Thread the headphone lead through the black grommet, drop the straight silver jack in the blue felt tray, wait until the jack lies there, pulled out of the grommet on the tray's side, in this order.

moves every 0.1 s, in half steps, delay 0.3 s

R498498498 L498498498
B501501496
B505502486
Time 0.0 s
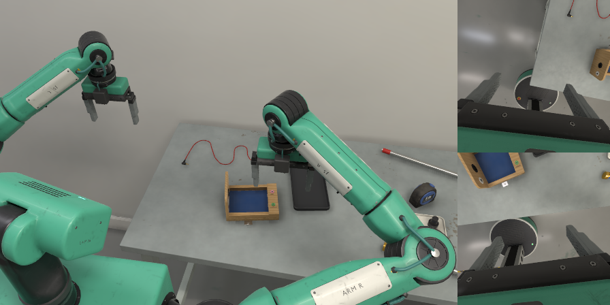C543 R523689428500600500598500482110e580674366 L415682488500600501598500482110e338665450

B511504473
B516506460
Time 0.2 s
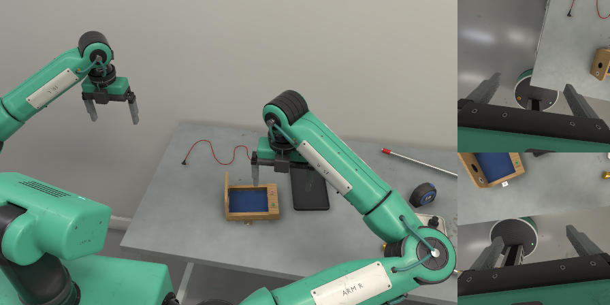C543 R523689428500600500598500482110e580674366 L415682488500600500598500482110e339665450

B520508449
B524509440
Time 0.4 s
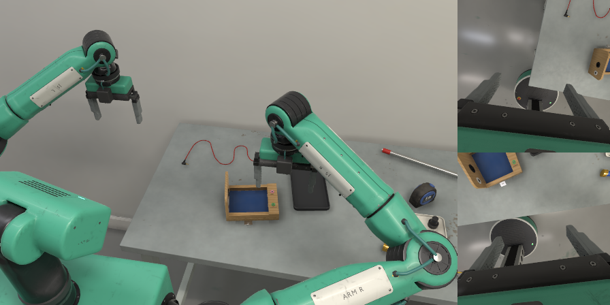C543 R525689426500600500598500479110e580674364 L419682490500600501598500479110e340665452

B528510432
B530510426
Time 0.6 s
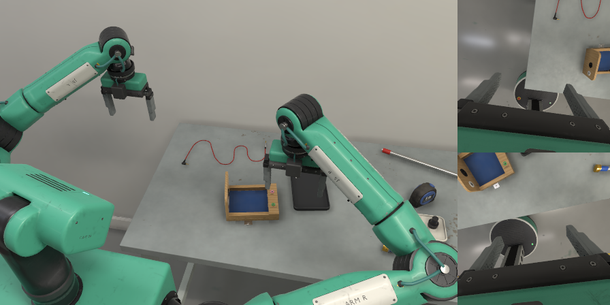C543 R531690423500600499596500473110e582674359 L429682494500600500596500473110e347665460

B530510424
B529510425
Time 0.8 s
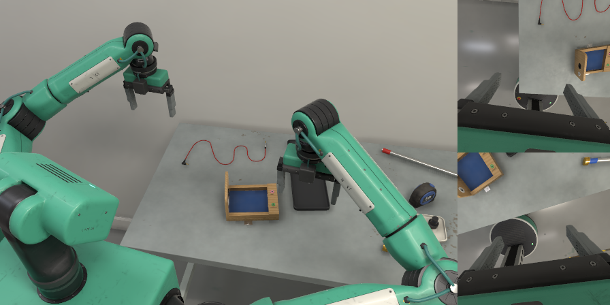C543 R540689417500600499592500461110e584674344 L448682499500600500592500461110e366665478

B529510427
B527510433
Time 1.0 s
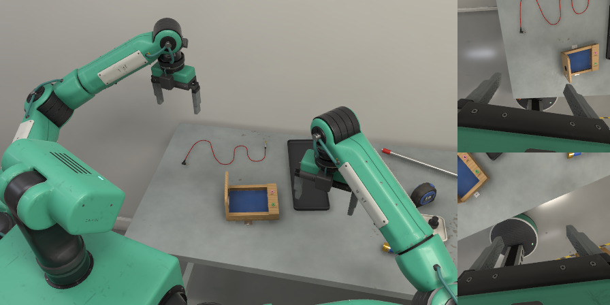C543 R547689412500600499589500454110e584674338 L462682501500600500589500454110e374665484

B523508442
B519507452
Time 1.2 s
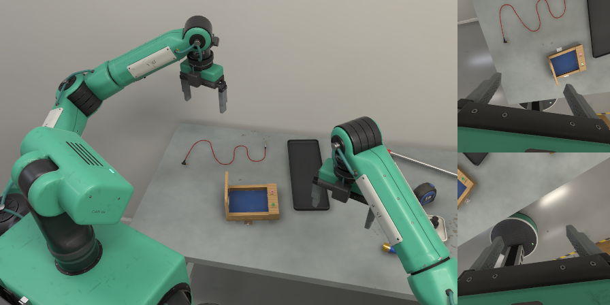C543 R555690403500600499583500444110e583674327 L481682502500600500583500444110e391665495

B514505464
B509504476
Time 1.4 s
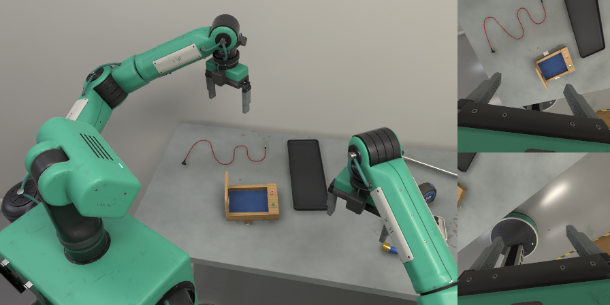C543 R561690396500600499577500436110e581674316 L497682502500600500577500436110e407665504

hold
hold
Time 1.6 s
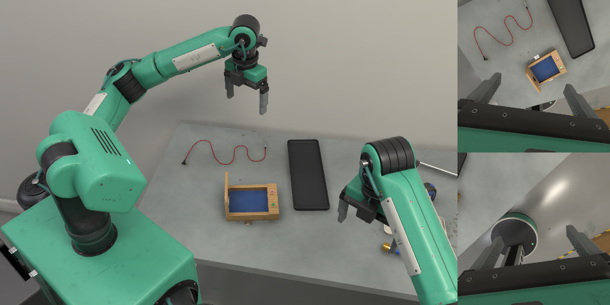C543 R565690391500600500573500431110e579674309 L508682500500600500573500431110e420665509

hold
hold
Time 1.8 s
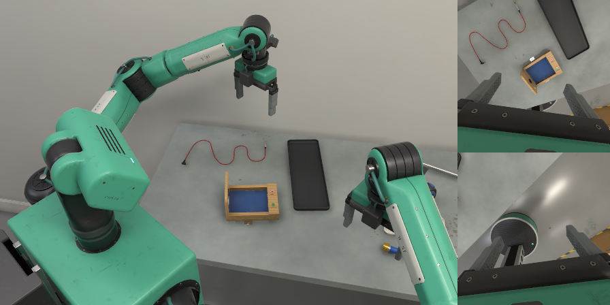C543 R566690388500600500570500429110e578674305 L512682499500600500570500429110e427665511

hold
L501510510500494500460e494496501
